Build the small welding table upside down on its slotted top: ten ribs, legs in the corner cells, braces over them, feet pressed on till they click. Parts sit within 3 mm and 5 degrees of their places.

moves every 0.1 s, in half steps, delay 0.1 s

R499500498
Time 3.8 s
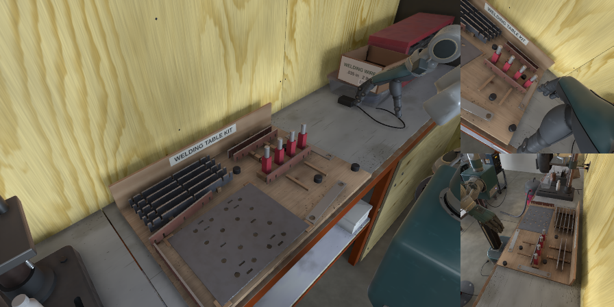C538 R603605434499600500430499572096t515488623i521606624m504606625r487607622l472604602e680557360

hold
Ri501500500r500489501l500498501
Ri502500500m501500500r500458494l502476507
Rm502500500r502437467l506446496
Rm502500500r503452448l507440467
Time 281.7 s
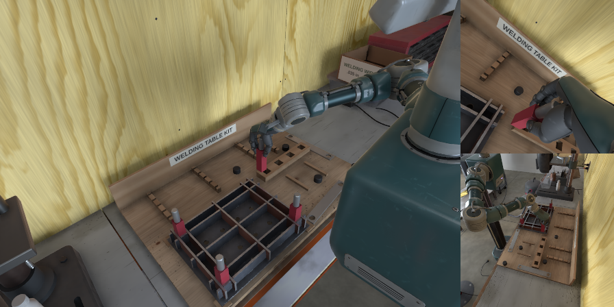C538 R516644436499600501435499576019t515528624i524562625m506563625r490542556l478542551e617585432

R450510449
R471518467
R489514483
hold
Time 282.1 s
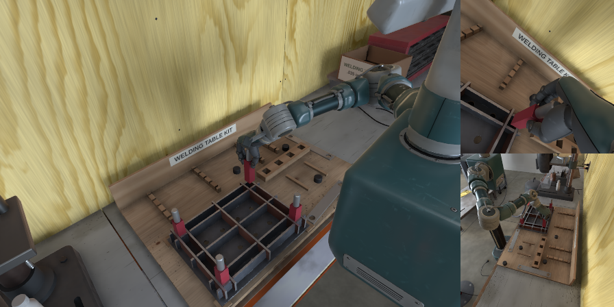C538 R507646427499600501435499576019t515528624i524562625m506563625r490542556l478542551e603589435

hold
hold
R500510500
R500520500
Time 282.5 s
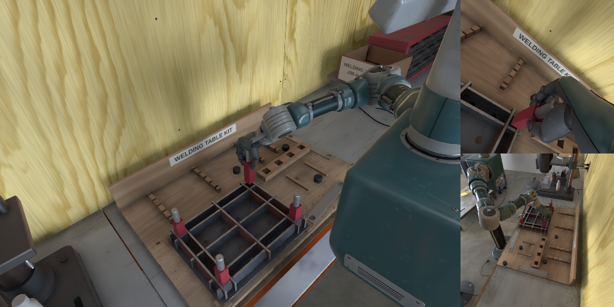C538 R507647427499600501435499576019t515528624i524562625m506563625r490542556l478542551e602589435

R502522499
R501518497498500501500
R501522497
R501528497500500500500
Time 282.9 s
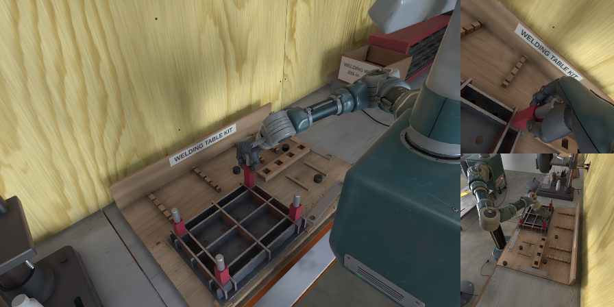C538 R507652427498600500435499576019t515528624i524562625m506563625r490542556l478542551e602591434

R501532497
R499530496
R499526496
R501518497
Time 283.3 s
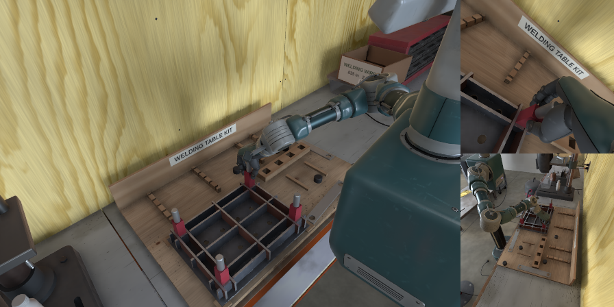C538 R507659427499600500435499576019t515528624i524562625m506563625r490542556l478542551e602594433

R501510497
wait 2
Rt501513497i499493498m500493498
R501500497t500501500i500500501m500499500
Rt500499500i500501500m500501500
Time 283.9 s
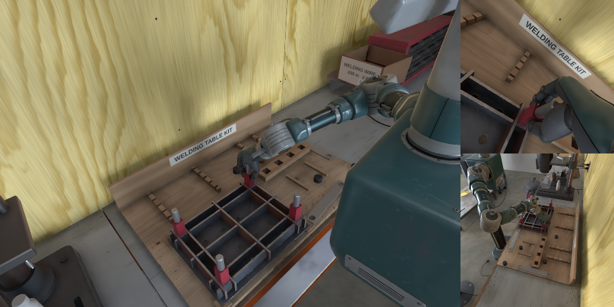C538 R507660427498600500435499576020t515527624i524562625m506563625r490542556l478542551e602596433

Rt500499500i500502500m500502500
Rt500499499i500502499m500502499
R501500497t500498500i500503500m500503500
Rt500494500i500507500m500507500r500500503l501498502
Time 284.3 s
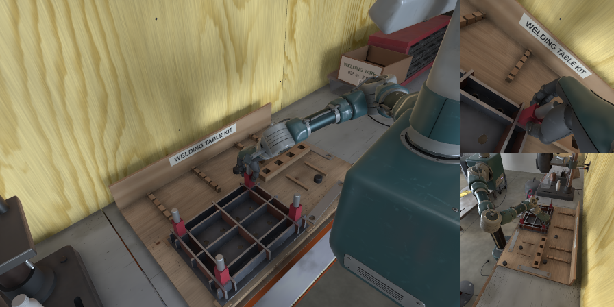C538 R507660427499600500435499576025t515525624i524565625m506565625r490542556l478542551e602596433

Rt500496500r500499504l501497503
Rt500498500r500498507l500498505
hold
R501486497r500500504e502488503
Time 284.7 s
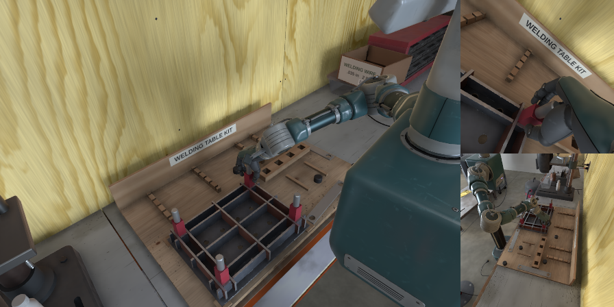C538 R507660427499600500435499576035t515521624i524572626m506572625r490540563l478539556e602596433

R501466497t500501500r500500502l501500502e502476506
R501444497r500500502
R501426497r500500502l501500502
R499424498
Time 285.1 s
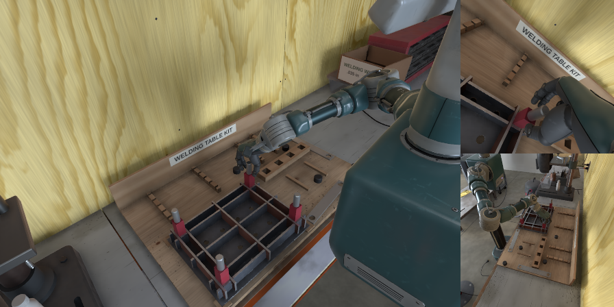C538 R507652427498600500435499576035t515522624i524572626m506572625r490540565l479539558e602592434

R499438498l500500501
R499460496l500500501
R499482496
hold
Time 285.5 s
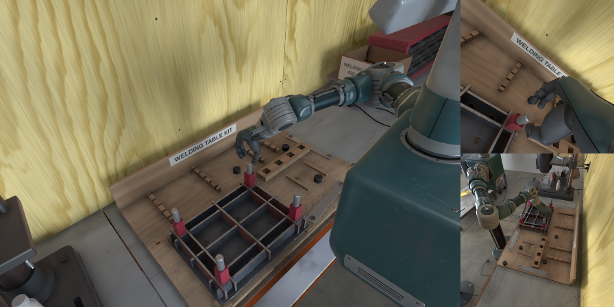C538 R507641427499600500435499576035t515522624i524572626m506572625r490540566l479539559e603587435

hold
Rt504502500i500504500m500501500
Rt529516498i501523499m500514503r500499505l500500501
Rt548536485i502544492m500541502r499507532l500500514
Rt545553468i502559475m499558492r494547553l492522540
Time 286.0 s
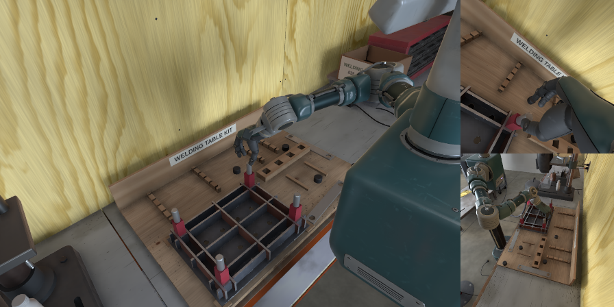C538 R507641427499600500435499576039t535531624i525587626m506582628r490539571l478538561e603587435

Rt517560457i501545474m498557478r494592532l482565536
Rt491549463m498534481r494589499l481576511
Rt487526480i500508492l486555486
Rt492507496i500501499m500502499
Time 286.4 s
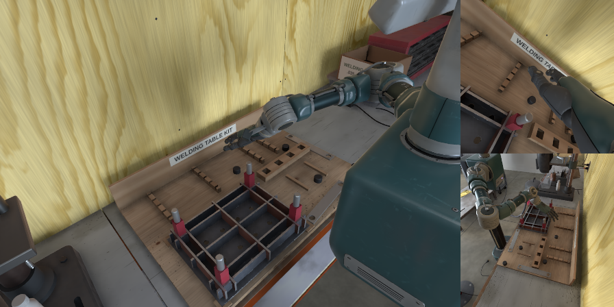C538 R507641427499600500435499576029t564599576i526641599m504646609r483632609l460608598e603587435

Rt497496507i501494506m500479512r501493505l498504496
Rt493488514i502481516m500424513r503446517l503477513
Rt484482517i502476518m501399474r506406490l514435508
Rt476482512i502481513m501426440r506417450l520424473
